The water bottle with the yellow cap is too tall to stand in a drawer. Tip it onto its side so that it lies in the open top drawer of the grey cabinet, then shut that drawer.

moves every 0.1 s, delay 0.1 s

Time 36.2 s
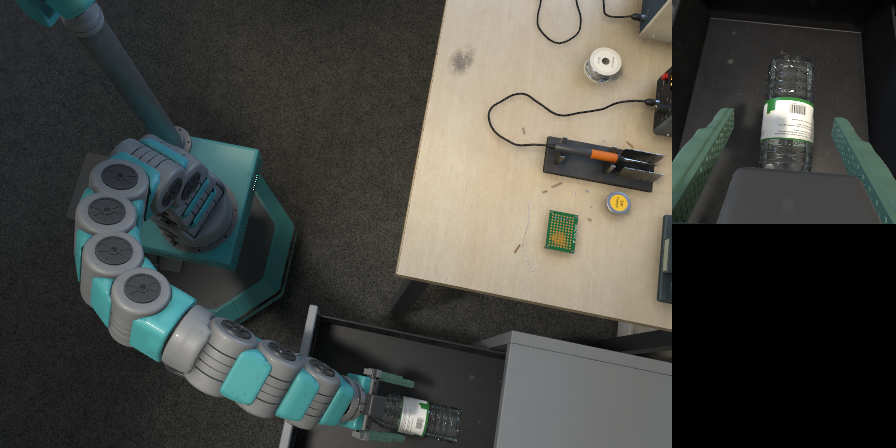C576 R525778239566574487480500402080e426715276

R453490509
R453495510500499499500e455501517
R454498510e459499520
R453498509e461499522
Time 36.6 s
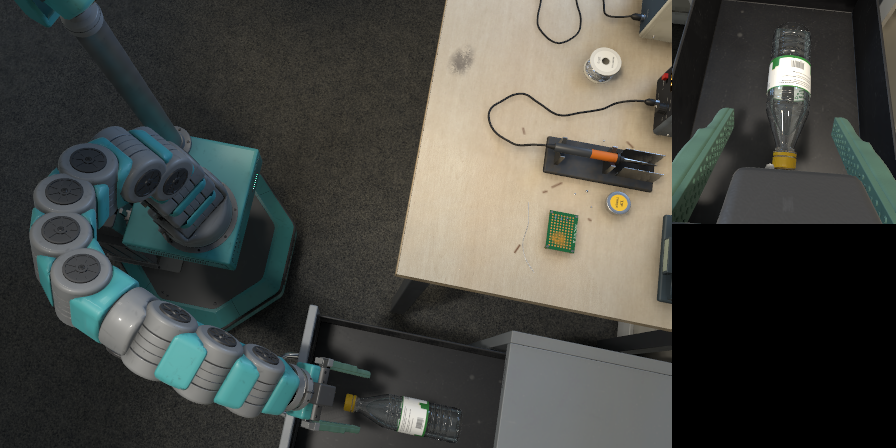C576 R505772243567573487481500402080e406714283

R453499510500500500500e462501524
R452500509e464501526
R453502510500499500500e468499528
R454506510e472499528
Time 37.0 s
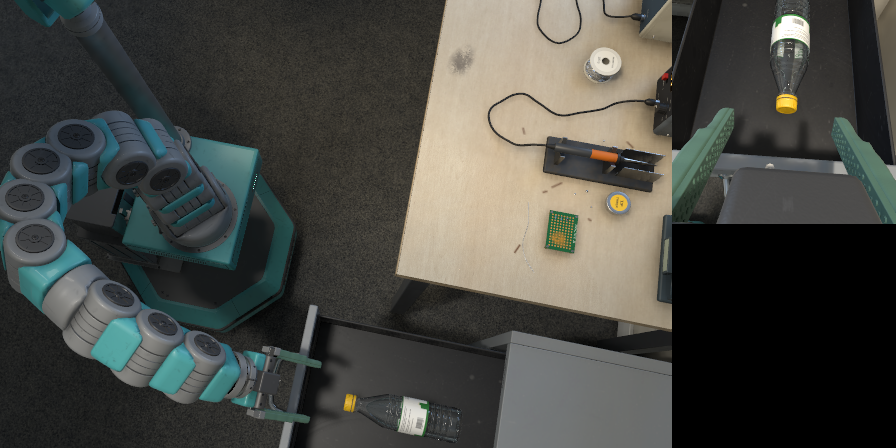C576 R484772247568572486480500402080e389714294

R466518507501499500500e481503519
R483532503501500500500e493508506
R495534501e500509497
R502524499
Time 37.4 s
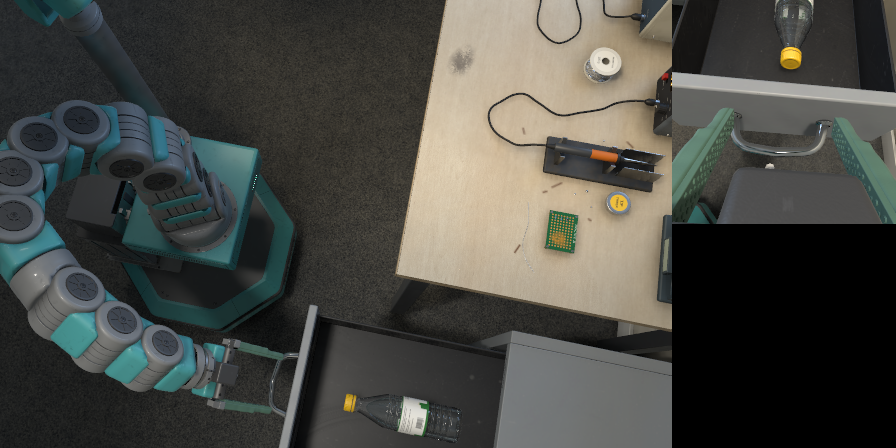C576 R470780250569571486481500402080e380716302

R504513500
hold
R500500500
hold
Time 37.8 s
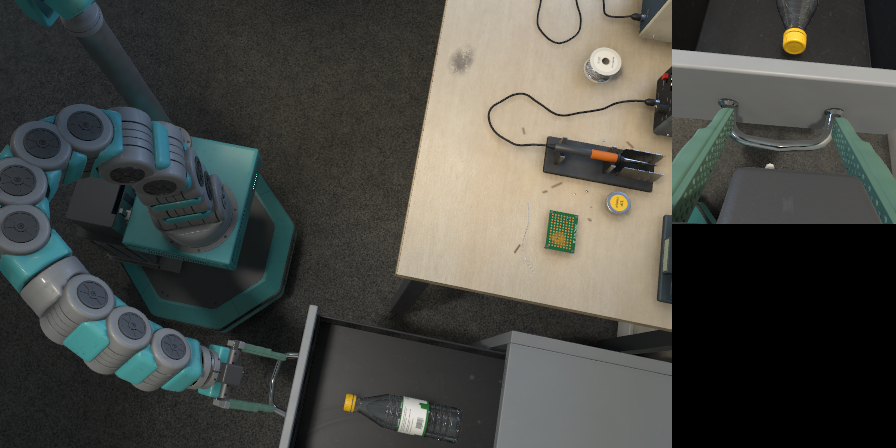C576 R470786250569571487481500402080e381718300

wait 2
R501500500
R502500501
hold
R501500500
hold
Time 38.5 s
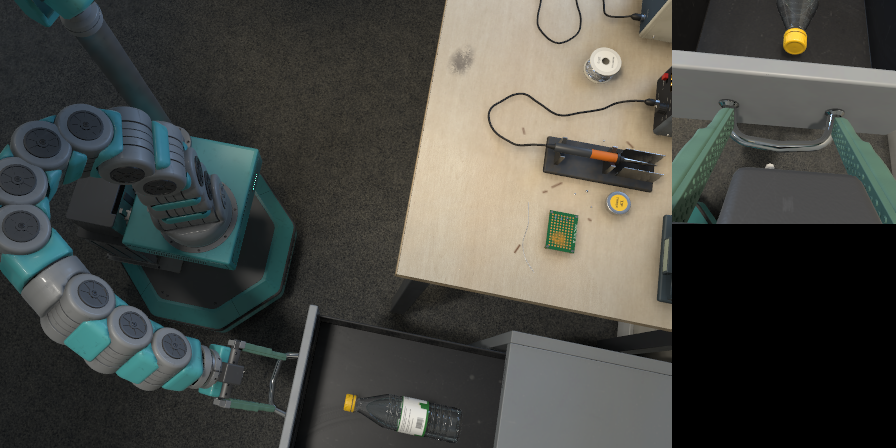C576 R471787250569571487481500402080e381718300

hold
R506500499
R513500498
R520500496500500499500
R525500495
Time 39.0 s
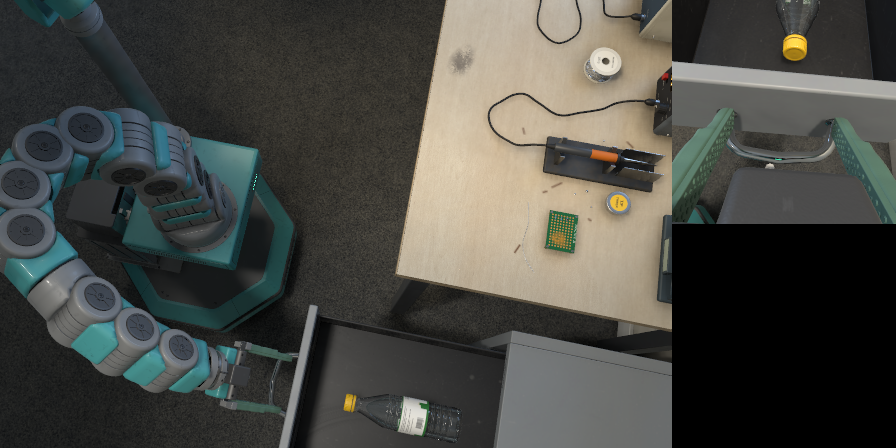C576 R474787249569571487481500402080e383717298

R530500494499500499500
R537500493
R544500492500500498500
R549500491
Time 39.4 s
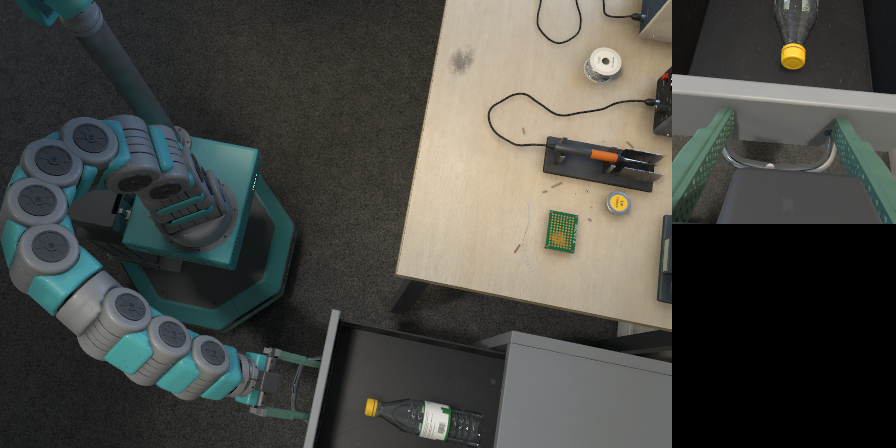C576 R489787246570570486481500402080e393715292

R552500490
R553500490499500498500
R553500490
R552500490499500498500
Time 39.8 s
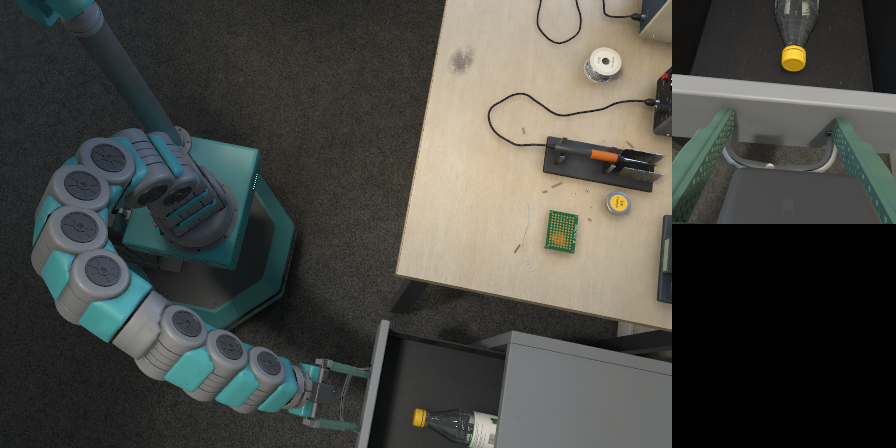C576 R511787242571569486481500402080e411714282

R552500490499500498500
R552500490499500498500
R550500490
R547499490499500498500
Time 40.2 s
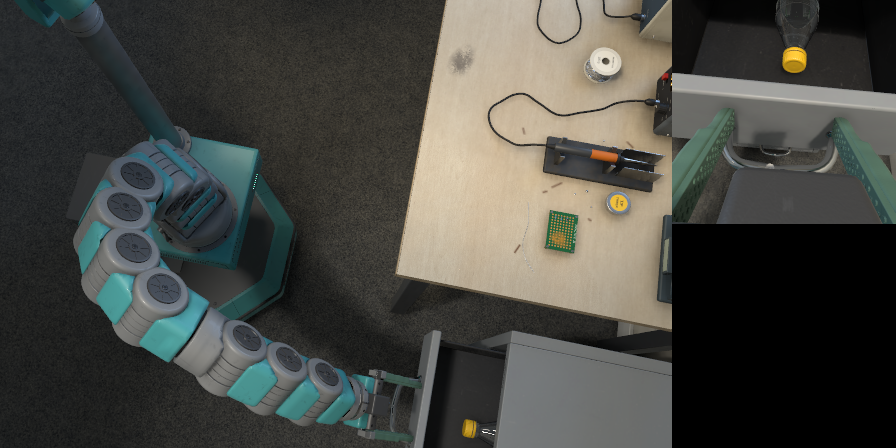C576 R535787238572568486481500402080e432715275

R541499491
R536499493500501498500
R531499494500501498500
R526499495499500498500
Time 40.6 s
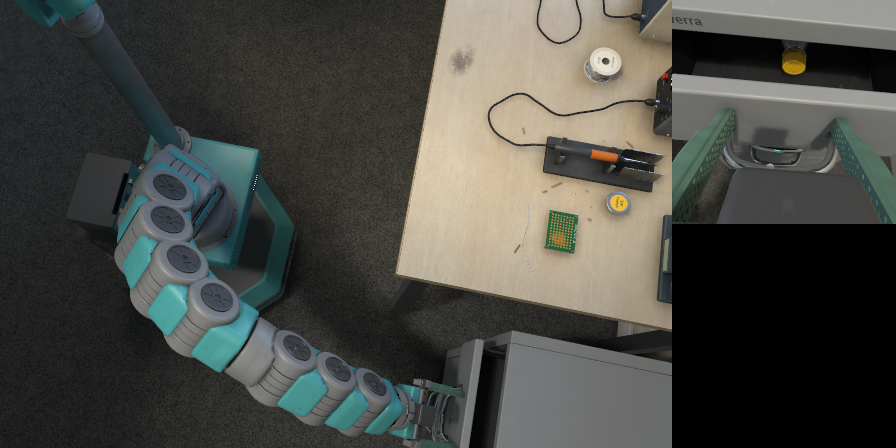C576 R553787234574566486481501402080e449718272

R521499496
R519499496
R515499497
R510499499
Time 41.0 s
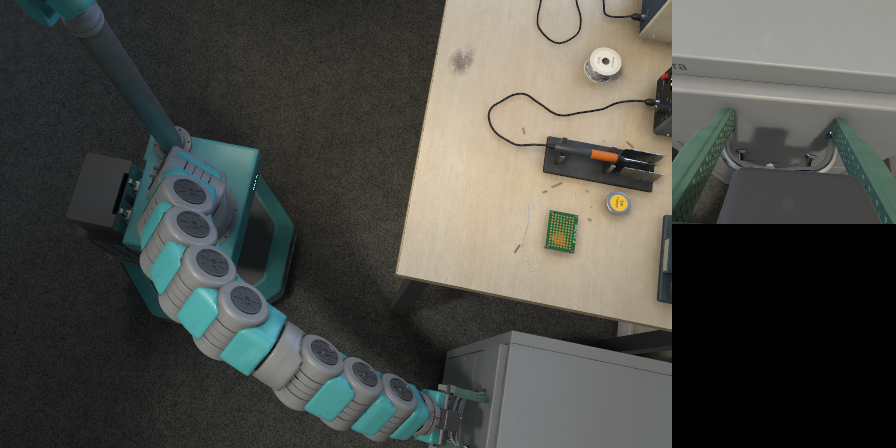C576 R562787232574565486481500402080e459720271

hold
R500499500
hold
hold
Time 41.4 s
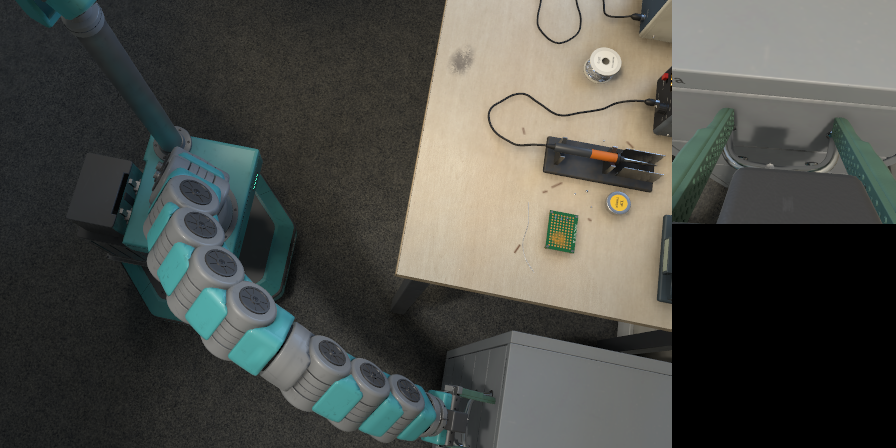C576 R564787232574565486481500402080e462721271

hold
hold
hold
R498498500
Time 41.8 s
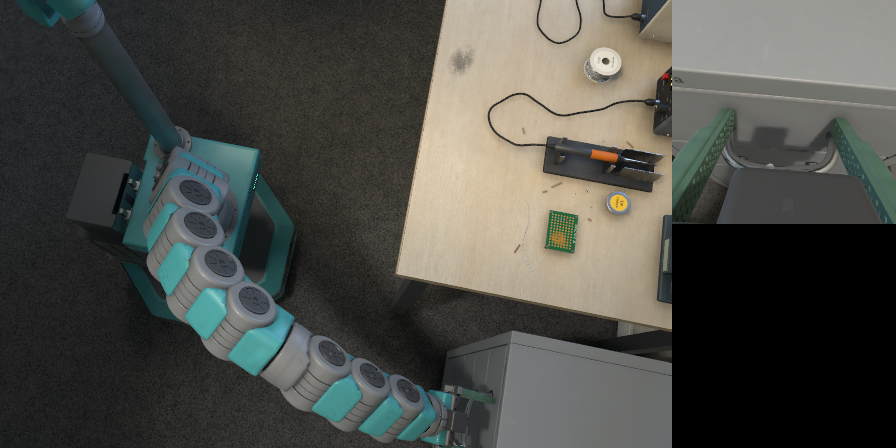C576 R564787232575565485481500402080e462721271

hold
hold
hold
R493495502
